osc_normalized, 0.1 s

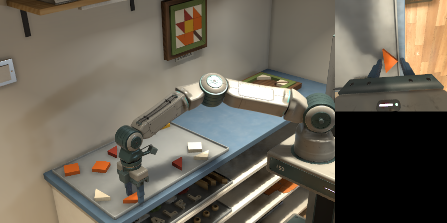R 642 -327 30, -1 0 -100, 0 100 0, 52. Base. Camera 1331 624 918, -60 -67 -44, -73 68 -5

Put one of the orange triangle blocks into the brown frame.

[0.000, 0.000, 0.000, 0.000, 0.000, 0.000, 0.06, 0.000, 0.000, 0.000]
